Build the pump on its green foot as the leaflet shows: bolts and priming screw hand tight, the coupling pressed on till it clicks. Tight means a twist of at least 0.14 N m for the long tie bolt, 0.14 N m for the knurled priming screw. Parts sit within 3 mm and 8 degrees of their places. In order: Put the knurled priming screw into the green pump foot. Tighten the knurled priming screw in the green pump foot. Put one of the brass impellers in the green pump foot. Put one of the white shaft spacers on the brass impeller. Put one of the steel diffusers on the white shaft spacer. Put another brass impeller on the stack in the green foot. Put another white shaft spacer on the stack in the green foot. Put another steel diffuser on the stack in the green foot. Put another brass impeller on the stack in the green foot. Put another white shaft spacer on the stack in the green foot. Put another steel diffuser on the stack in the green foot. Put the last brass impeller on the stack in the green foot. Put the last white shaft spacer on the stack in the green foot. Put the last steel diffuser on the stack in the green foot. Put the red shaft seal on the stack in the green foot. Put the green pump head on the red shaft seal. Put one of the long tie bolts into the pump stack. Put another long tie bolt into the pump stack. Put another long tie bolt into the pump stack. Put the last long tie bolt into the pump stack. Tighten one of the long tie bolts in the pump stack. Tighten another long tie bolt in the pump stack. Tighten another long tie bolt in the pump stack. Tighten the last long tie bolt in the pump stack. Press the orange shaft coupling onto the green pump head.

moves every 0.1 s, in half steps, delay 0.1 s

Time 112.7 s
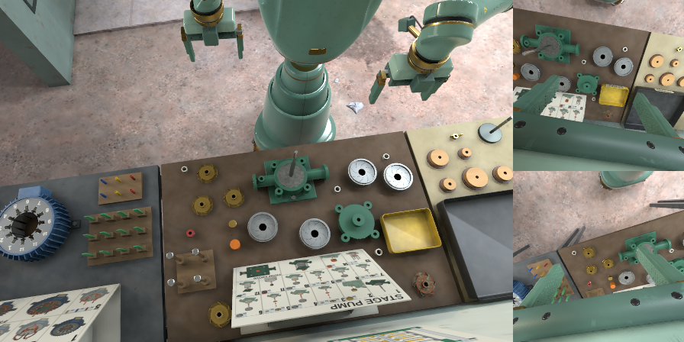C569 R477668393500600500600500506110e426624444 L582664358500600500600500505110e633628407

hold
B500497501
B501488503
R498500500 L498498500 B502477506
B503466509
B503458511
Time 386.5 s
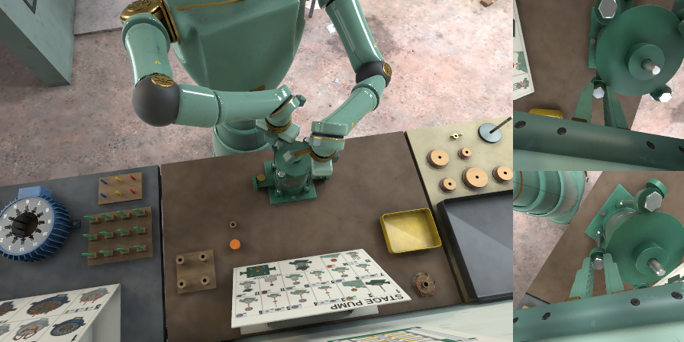C569 R516722357500600500590500456025e457630335 L541721336500600500488500599029e582688392

R500496502500414500500 L500500502500386500500
R498502498500412500500 L502502500498384500500
R500502498500412500500 L504502501498384500500e516476499
R500502502500414500500 L500500500500384500500
R500500502498414500500e492534490 L500498502500386500500
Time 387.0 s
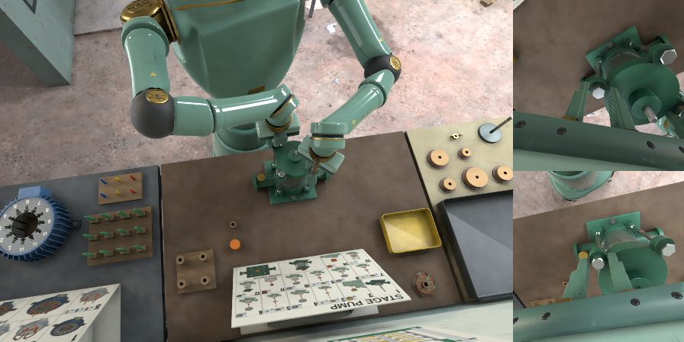C569 R516721358500600501595500532029e454637332 L541721336500600500408500540029e586681391

R500500500498414500500 L500498502500386500500
R500500500500414502500 L500500500498386500500
R500500500500414502500 L500498500498384500500
R498500502500416500500 L500498502500384500500
R498498502500414500500 L500498502500384500500e506478499
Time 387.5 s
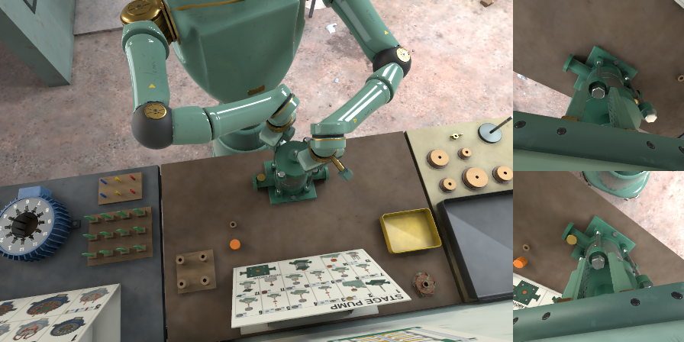C569 R516721357500600500544500590029e451645330 L541721336500600500419500441029e589673390

R500500500500414502500 L500498500500386500500
R502500500498414500500e496532497 L500498500500386500500
R500500502498414500500 L500500500500384500500
R498500500500414500500 L500498500498384500500
R498500500500414502500 L500498502500386500500
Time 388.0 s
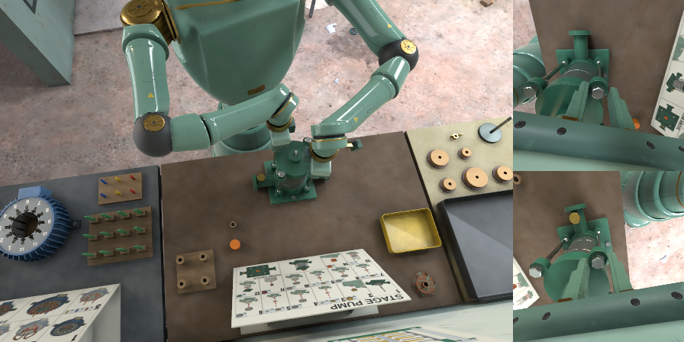C569 R516721357500600500468500595029e450652329 L542721336500600500511500401029e590666390

R500498500500416502500 L500498502500386500500
R500500502500416500500 L500498500500386500500
R500500502500426500471e496530499 L500498500500400500471
R500500502498482500500 L500498502500476500500
R500500500498546500500 L500500500500562500500
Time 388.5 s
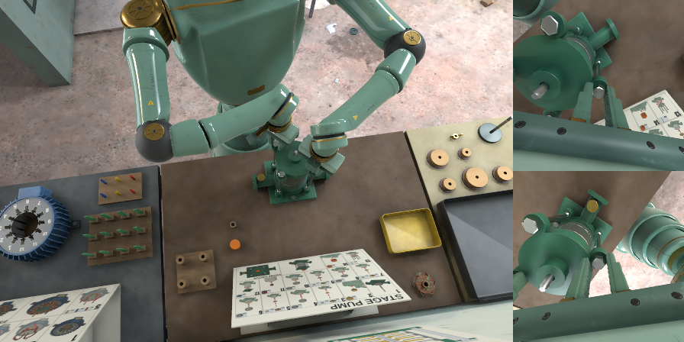C569 R516721357500600500421500561016e449658329 L541721336500600500578500437016e591660389

R500500502500580500500 L500500500500608500500
R500500502500588500500 L500500500500616500500
R500500502500588498500 L500500500500616500500
R500498502500586498500 L500500500500614500500
R500498502500586498500 L500500500500614500500
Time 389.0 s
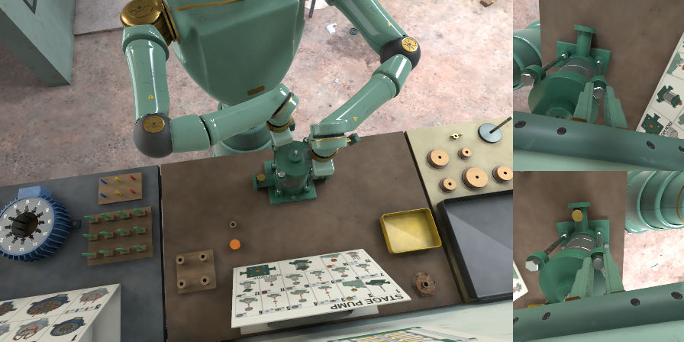C569 R516721357500600500485500599016e450651329 L541721336500600500489500401016e590667390

R500498502500586500500 L500500500502616500500e493534503
R502498502500586500500 L500500500502616500500
R502498502500586498500 L500500500500616500500
R502498502500586498500 L500500500500616500500
R500498502500586498500 L500500500500616502500
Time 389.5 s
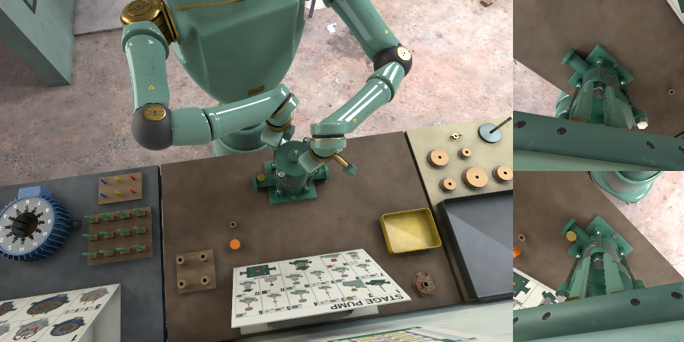C569 R516722357500600500559500581016e452643330 L542721336500600500408501460016e589675390

R500498502500586498500e505480505 L500500500500614502500e497518505
R502498502500586500500 L500500500500614500500e485534505
R502498502502586500500 L500500500500616500500
R502498502500586498500 L498500500500616502500
R500498502500586498500 L498500500502616502500
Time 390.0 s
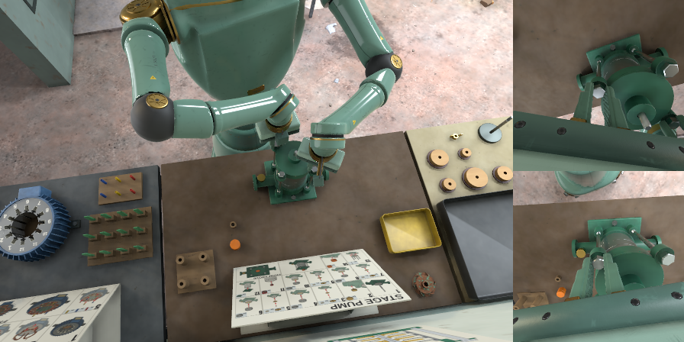C569 R516722357500600500599500516016e454637332 L542721336501600500419500559016e585683392

R500498502500584498500 L498500500502614500500
R500498502500586500500 L498500500500614502500e479534504
R502498502500580500500 L498500500500608502500
R502498502500552498500 L498500500500570502500
hold
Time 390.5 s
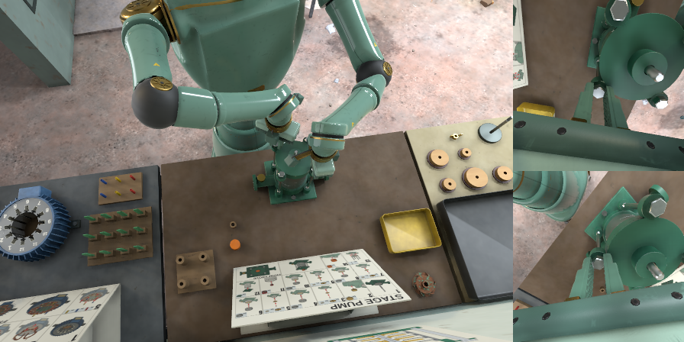C569 R516722357500600500586500450016e457630335 L542721336500600500498500600016e581689392

L498500502500504500500
hold
hold
R500498502500464500513 L498498500500452500513
R500498502500430500500 L498498500500406500500e515480497
R500498500500414500500 L500498500500386500500
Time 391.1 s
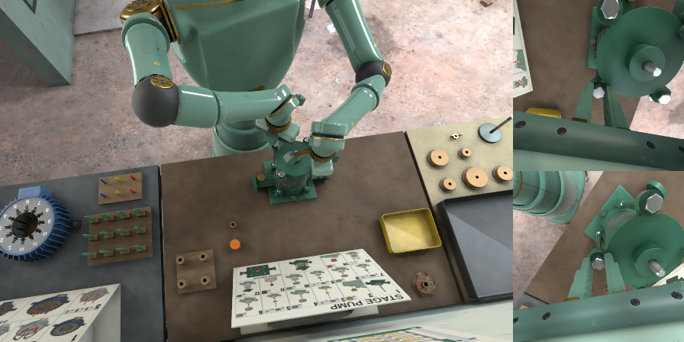C569 R516722358500600500593500463029e456632334 L542721336501600500478500598029e583687392

R500500498500412500500 L500500502500384500500
R500498500500412500500 L502498502498384500500
R500500502500414500500 L500498502498386500500e513476499
R500500500500414500500 L500498500500386500500
R500500500500414500500 L500500500500384500500
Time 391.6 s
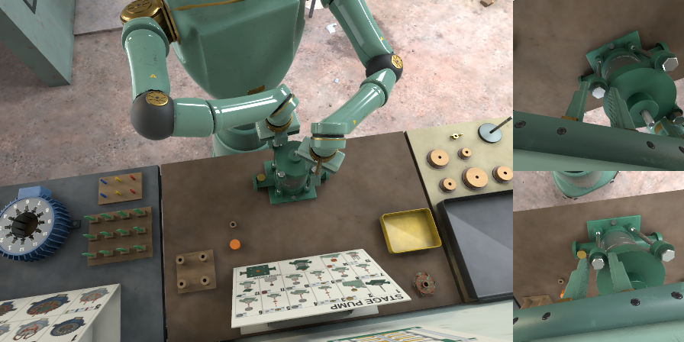C569 R516721358500600500592500540029e453639331 L542721336500600500405500530029e587680391

R500500500498414500500 L500500502500384500500
R500500502498416502500e491532492 L500498502498386500500
R498498502500416502500 L500498502498386500500
R498500500500414502500 L500498500500386500500
R500500500500414500500 L500498500500386500500
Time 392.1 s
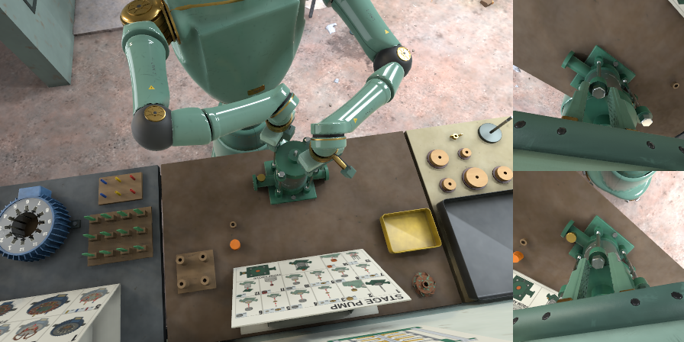C569 R516721357500600500537500593029e451647330 L542722336500600500426500433029e590672390

R500500500500414500500 L500498500500384500500
R500498500500414500500 L500498502500384500500e503476496
R500500502498414500500 L500498502500386500500
R500500502498414502500 L500498502500386500500
R500500500500414502500 L500498500500386500500
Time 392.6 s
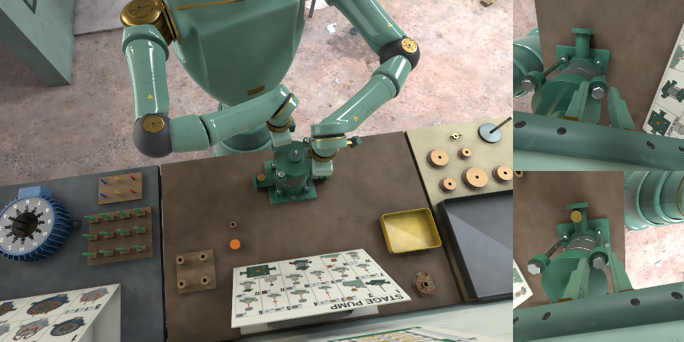C569 R516721357500600500461500592029e450653329 L542721336500600500520500402029e591665390

R500500500500416502500e496532499 L500500500500384500500
R500500500500426500471 L500500500500400500471
R500500502500484500500 L500498502500478500500
R500500500498548500500 L502498500500562500500
R500500500500580500500 L500498500500606500500
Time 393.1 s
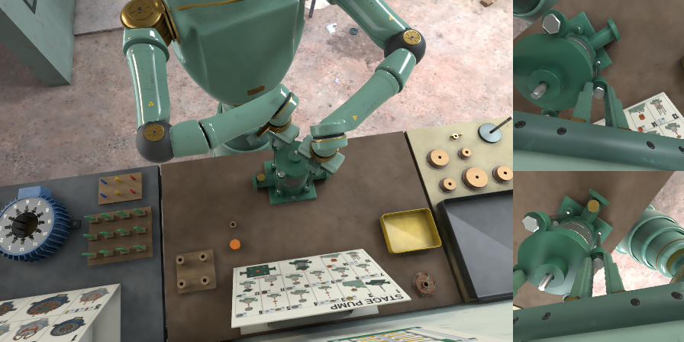C569 R516721357500600500424499566016e449657329 L541722336500600500573500431018e591661389

R500500500500586498500 L500498500500616500500
R500500500500588498500 L500498500500616500500
R500500500500588500500 L500498500500616500500
R500500500500586500500 L500498500500616500500
R500500500500586500500 L500498500500616500500e493534503
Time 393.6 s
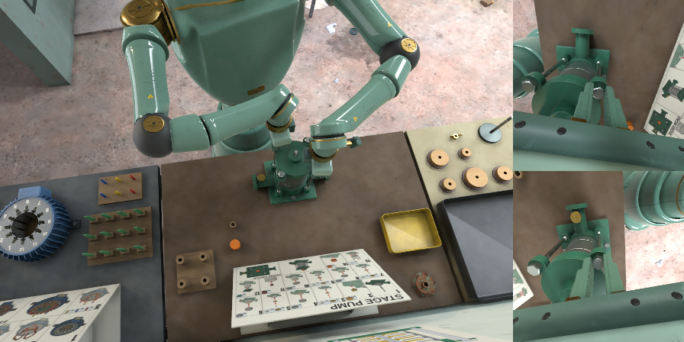C569 R516722357500600500492500600016e451649329 L542722336500600500478500402016e590669390

R500500500500586500500 L500498500502614500500
R500498500500586500500 L500498500502614500500
R500498500500586500500 L500498502502616502500
R500498500500586500500e507476506 L500498502500614502500
R500498500498586500500 L500498502500614500500
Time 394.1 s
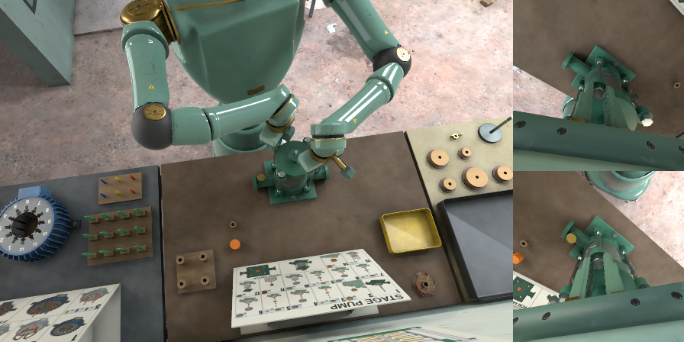C569 R516722357500600501565500576016e452642330 L542722336500600500405500470016e588677391

R500498500498586500500 L500498502500616500500
R500498500500586500500 L500498502500616500500e485532503
R500498502500586498500 L500498502502616500500
R500498502498586500500 L500498502502616500500
R500498502500586500500 L500498502502614500500
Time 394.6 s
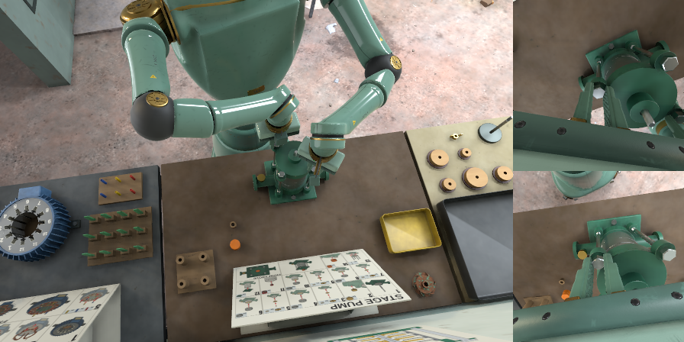C569 R516722357500600500600500509016e455635333 L542722336500600500426500567016e585684392

R500498502500586500500 L500498500500614500500
R500498502500580500500 L500498500502608502500e479530504
R500498502500552500500 L500498500502570500500
L500498500500526500500
hold
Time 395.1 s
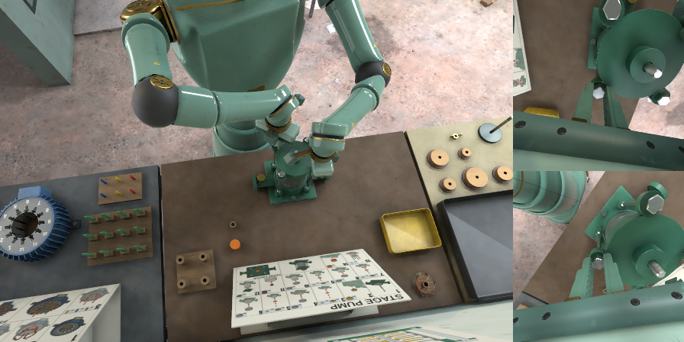C569 R516722357500600500586500449016e457629335 L542722336500600500499500600016e581689392

hold
R500498502500466500513 L500498500498452500513
R500498502500430500500e488528487 L500498500498406500500
R500498500498414500500 L500498502500386500500
R500500500500414500500 L500498502500384500500
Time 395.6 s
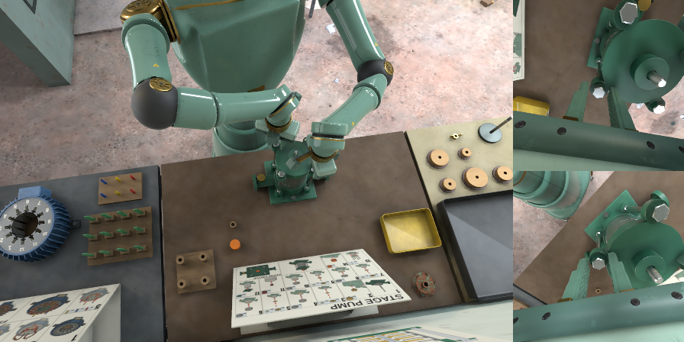C569 R516722358500600500598500478029e455634333 L542722336500600500459500591029e584685392

R500500500500414500500 L500498502500384500500
R500500500500414500500 L500500502498384500500e513476499
R500500500498414500500 L500500500498386500500
R500500500500414502500e493530492 L500498500500386500500
R500498502500414502500 L500498502500384500500
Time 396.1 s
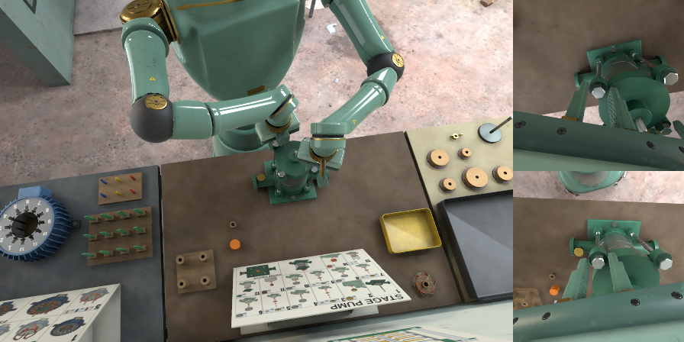C569 R516722357500600500584500553029e453641331 L542722336500600500401500510029e587678391

R500498502500414500500 L500498502500384500500
R500500502500414500500 L500500502500386500500
R500500500498414500500e495532495 L500498500500386500500
R500500500498414500500 L500498500500384500500
R498500500500414502500 L500498500500384500500
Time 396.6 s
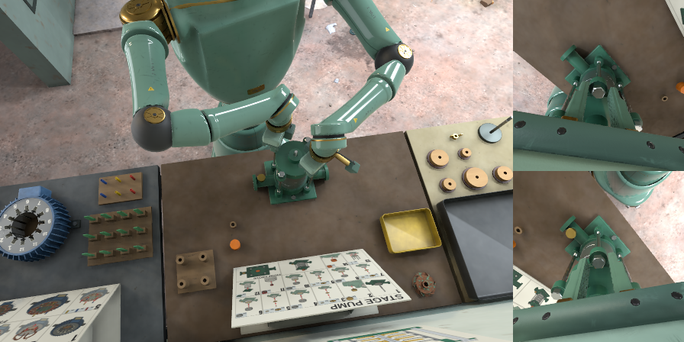C569 R516722357500600500522500598029e451649329 L542722336500600500441500419029e590670390

R498498500500414502500 L500496500498386498500
R500500502500414500500 L500498502500386498500
R500500502500416500500 L500498502500386500500e502478498
R500500500498414500500 L500500500500384500500
R500500500498414502500e496530499 L500500500498384500500
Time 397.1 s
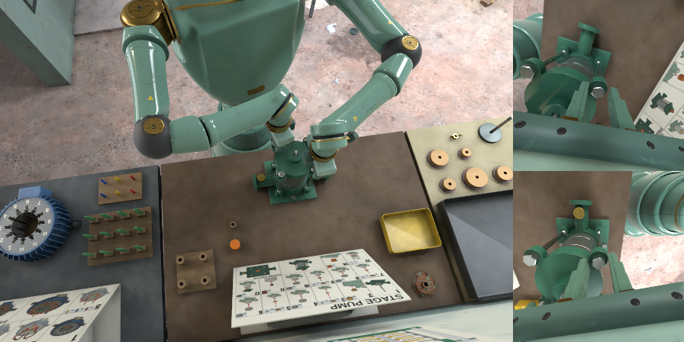C569 R516722357500600501447499585029e449655329 L542721336500600500540500408029e591663389

R500500502500426502471 L500498502500400500471
R500500502500484500500 L500498502500478500500
R500500500500546498500 L500498500500562500500
R500500500500580498500 L500498500500606502500
R500500500500588500500 L500498500500616502500
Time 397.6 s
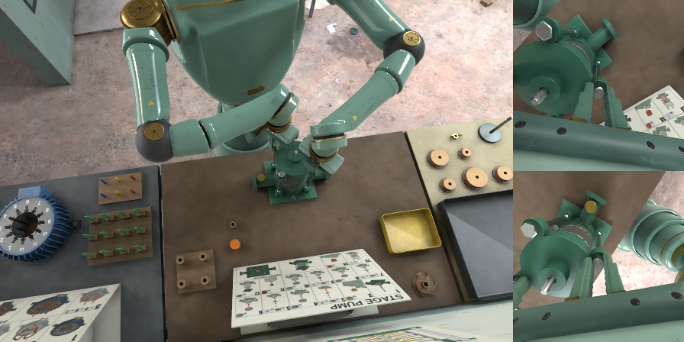C569 R516722357500600501435500576016e449656329 L542722336500600500558500418016e591663390

R500500500500588500500 L500498500500616500500
R500500500500586500500 L500498500500616500500
R500498500500586500500 L500498500500616500500
R500498500500586500500 L500498500500616500500
R500498500500586500500 L500498500500614500500
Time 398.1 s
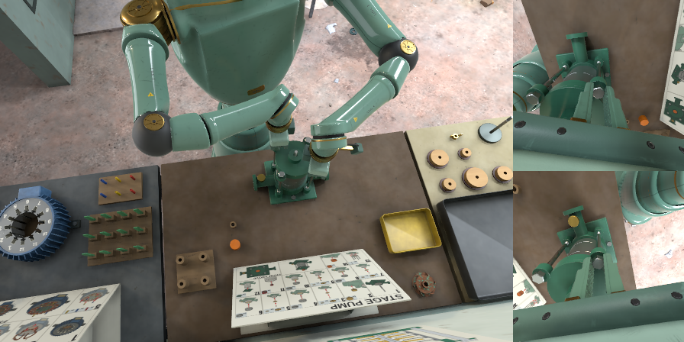C569 R516722357500600501508499600016e451648329 L542722336500600500458500409016e590670390

R500498500500586500500e505478503 L500498502500614500500e491534502
R500498500500586500500 L500498502502616500500
R500498500500586500500 L500498502502616500500
R500498500498586500500 L500498502502614500500
R500498500498586500500 L500498502500616500500
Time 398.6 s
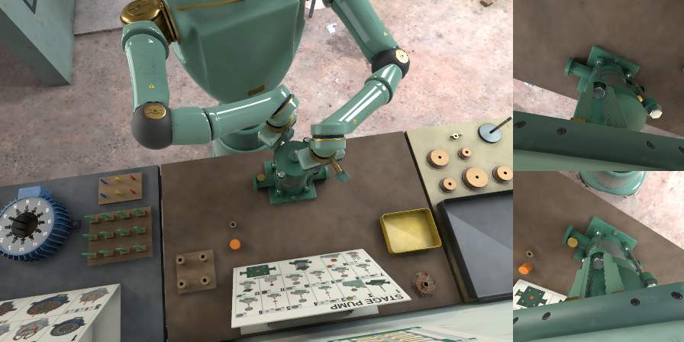C569 R516722357500600501576500565016e453641331 L542722336500600500400500490016e587678391

R500498500500586500500 L500498502500616502500
R500498500500586500500 L500498502502616500500e483532503
R500498500498586500500 L500498502502614500500
R500498500498586500500 L500498502502614500500
R500498500500586500500 L500498502500616502500
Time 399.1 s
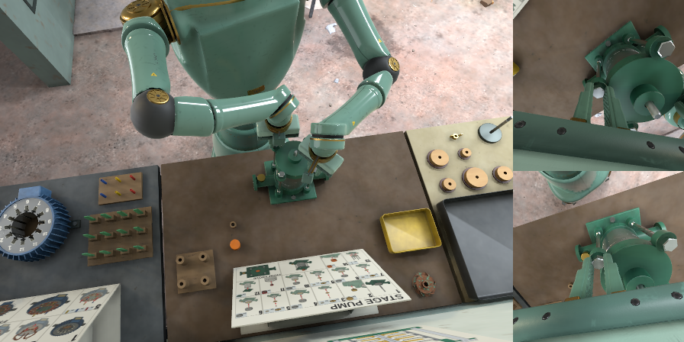C569 R516722357500600500600500493016e455634333 L542722336501600500441500581016e584686392

R500498500500580500500 L500498500502608502500
R500498500498552500500 L500498500502568500500
R500498502498520500500 L500498500500526500500
hold
hold
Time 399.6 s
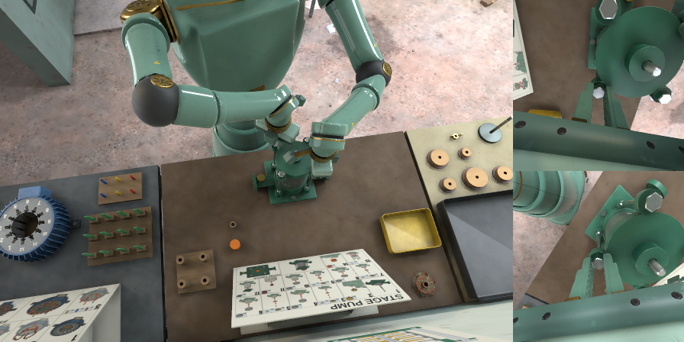C569 R516722357500600500586500449016e457629335 L542722336500600500499500600016e582689392

hold
hold
R500498502500456500513e490522490 L500498500500470500513
R500498500500414500500 L500498500500442500500
R500498500500394500500 L500498502500428500500
R500498500500392500500 L500498502498428500500e508486500
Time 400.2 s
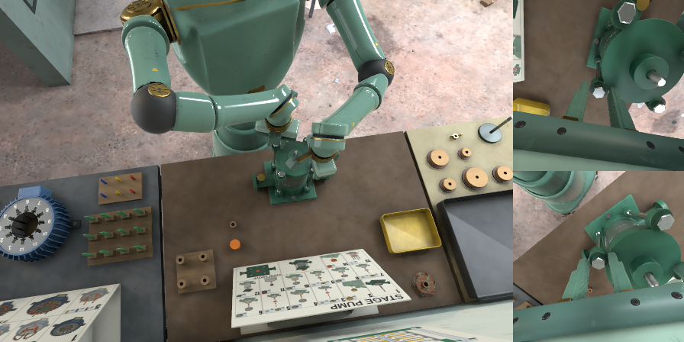C569 R516722357500600500600500495029e455635333 L542722336500600500467500594029e583686392

R500500502500392500500 L500498502498428500500
R500500500498392500500 L500500502500428500500
R500500500498392502500 L500500500500428500500
R500500500500392502500e493536492 L500500500500428500500
R500500502500392502500 L500498502500428500500
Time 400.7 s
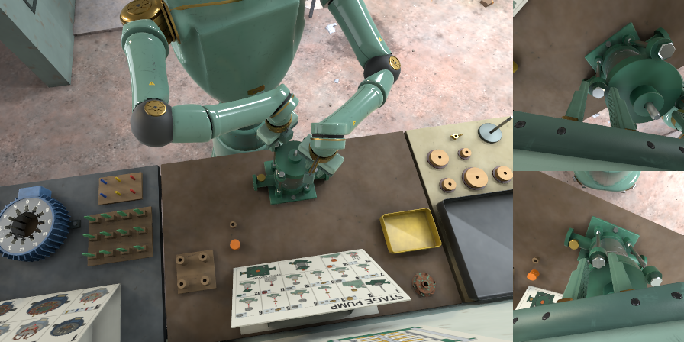C569 R516722357500600500559500581029e452644330 L542722336500600500416500555029e586682391

R498500502500392500500 L500498502500428500500
R500500500500392500500 L500498500500430500500
R500500500500394500500e493538496 L500500500500430500500
R500500500498394502500 L500498500500428500500
R500500502498392502500 L500498502500428500500
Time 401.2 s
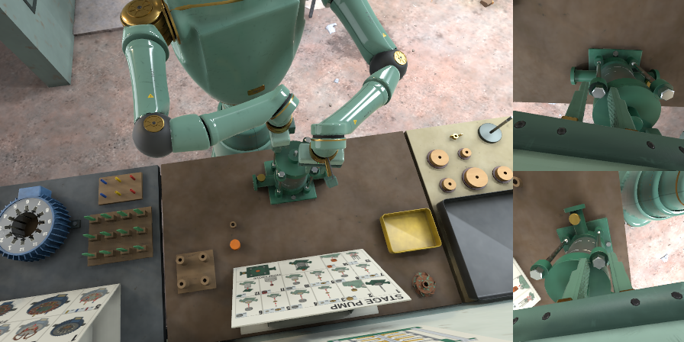C569 R516722357500600500467500594029e450653329 L542722336500600500400500493029e588677391

R500500502500392500500 L500498502500428500500e504488499
R500498500500406500471 L500498502500438500471
R498500500500478500500 L500500500500480500500
R500500502500558500500e506486501 L500500500500526500500
R500500500500602500500 L500500500500552500500
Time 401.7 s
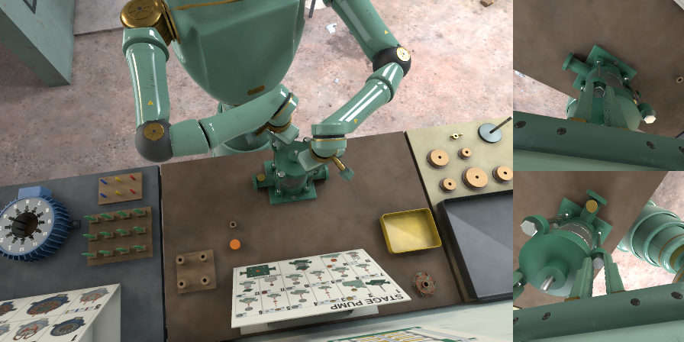C569 R516722357500600500433500574016e449656329 L542722336500600500407500464016e588675391

R500500500500610500500 L500500500500556500500
R500500500500608500500 L500500500500556500500
R500500500500608500500 L500500500500556500500
R500500500500608500500 L500500500500556500500
R500500500500608500500e505474503 L500500500500554500500
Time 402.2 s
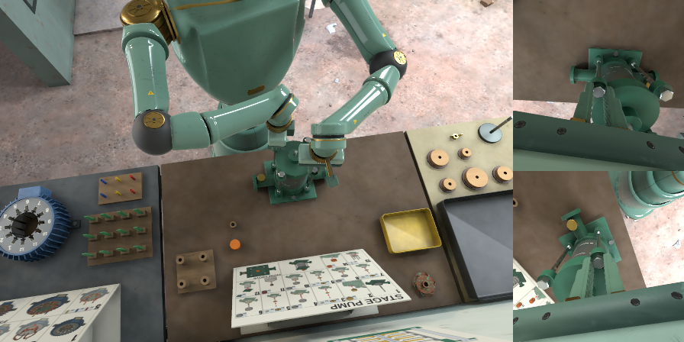C569 R516722357500600500525500597016e451647330 L542722336500600500401500514016e587678391

R500500500500608500500 L500500500500554500500
R500500500500608500500 L500500500500556500500
R500500500500608500500 L500500500500556500500
R500500500500608500500 L500500500500554500500
R500500502500608500500 L500500500500554500500e491520504
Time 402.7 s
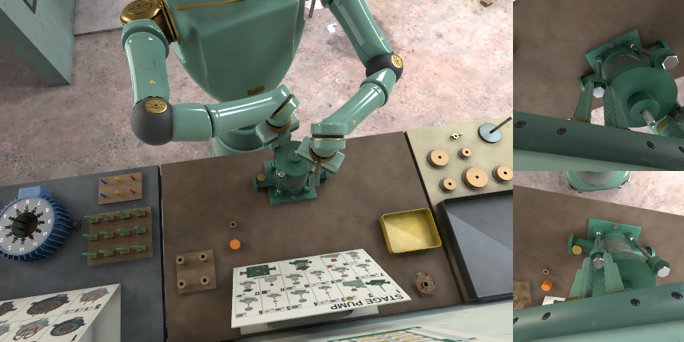C569 R516722357500600501595500533016e453639331 L542722336500600500420500560016e586682391

R500498502498606500500 L500500500500554500500
R500498502498606500500 L500500500500554500500
R500498502500600500500 L500500500500552502500
R500498502500564498500 L500500500500534502500
R500498502500526500500
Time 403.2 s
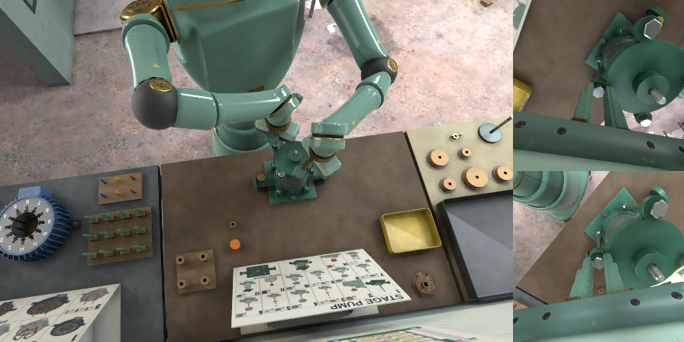C569 R516722357500600500587500451016e457630335 L542722336500600500453500588016e584685392

R500498502500504500500
hold
R500498502500498500513 L500500500500498500513
hold
hold
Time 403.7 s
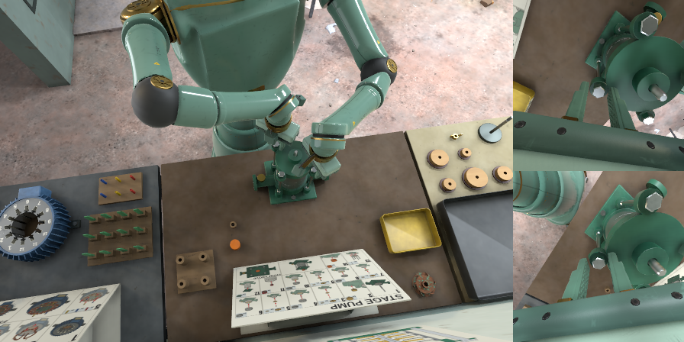C569 R516722357500600500586500449029e457630335 L542722336500600500453500588029e584686392

L498498502500500500500
R500500500500492500500 L498498502500498500500
R500500500500454500500 L500498502500488500500
R500498500500412500500 L500498500500478500500
R500498500500390500500 L500498500500472500500
R500500500500386500500e483544484 L500500500500472500500
